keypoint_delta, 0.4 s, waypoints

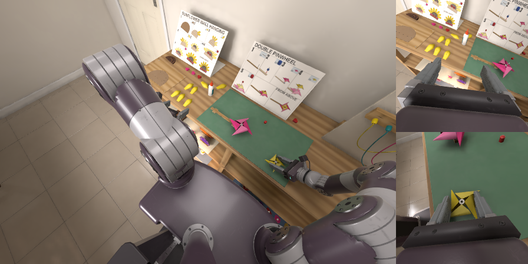R 407 770 245, -47 62 63, 80 0 60, 54. L -98 574 447, 43 50 75, 88 -4 -47, 94. Base. Camera 796, 0 88 48, 100 0 0

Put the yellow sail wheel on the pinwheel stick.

R484465519504501505497501497 L500500500 B500500500
